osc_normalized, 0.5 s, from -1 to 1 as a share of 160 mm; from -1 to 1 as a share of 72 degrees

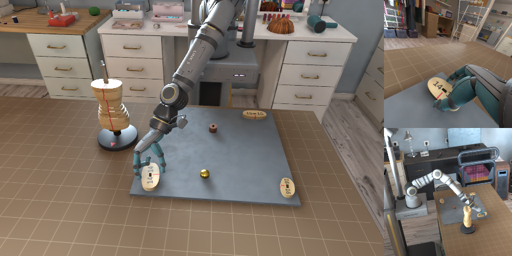R 647 -157 28, 45 21 -87, 41 -91 0, 34, tips 13 7 105, 13 71 106, 5 37 62. Base. Camera 1107 -19 549, -79 -4 -62, -7 100 1

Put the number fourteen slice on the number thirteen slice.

[-0.004, -0.006, -0.007, 0.000, 0.000, 0.000, 0.00, 0.000, -0.023, -0.006, 0.000, 0.021, -0.006, -0.002, 0.000, 0.006, 0.000, 0.000, 0.000]
